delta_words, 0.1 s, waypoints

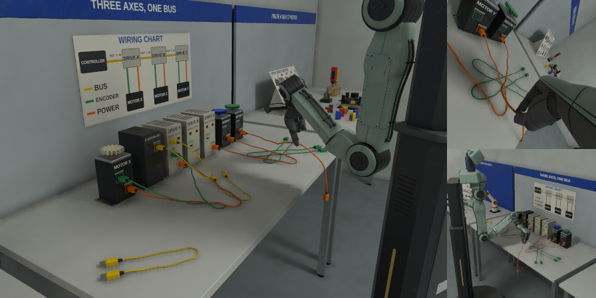R 284 419 1320, 25 97 -2, 12 -1 99, 0, tips 20 47 149, 23 64 151, 8 54 76, -14 52 67. Base. Camera 521, 0 32 95, 100 0 0

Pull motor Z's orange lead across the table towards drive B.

R left 39 up 11 near 14 cw 1 open 1t501515495i502484494m500500500r500500500 B500500501
